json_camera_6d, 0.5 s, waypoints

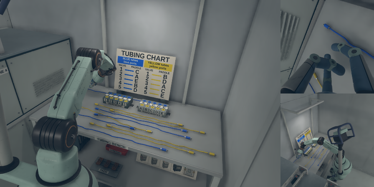R -373 -75 1377, -68 41 61, 61 78 16, 29, tips 0 29 102, 17 10 147, -17 10 147. Base. Camera 712, 4 -87 -49
{"arm": {"position": [-0.373, -0.075, 1.377], "rotation": [0.409, -0.479, 0.776, 0.612, 0.775, 0.156], "gripper": 0.029, "thumb": [0.000, 0.029, 0.102], "index": [0.017, 0.010, 0.147], "middle": [-0.017, 0.010, 0.147]}, "base": [0.000, 0.000, 0.000]}

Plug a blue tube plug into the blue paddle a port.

{"arm": {"position": [-0.427, -0.071, 1.441], "rotation": [0.471, -0.423, 0.774, 0.542, 0.831, 0.124], "gripper": 0.028, "thumb": [0.000, 0.029, 0.102], "index": [0.016, 0.010, 0.147], "middle": [-0.016, 0.010, 0.147]}, "base": [0.000, 0.000, 0.000]}
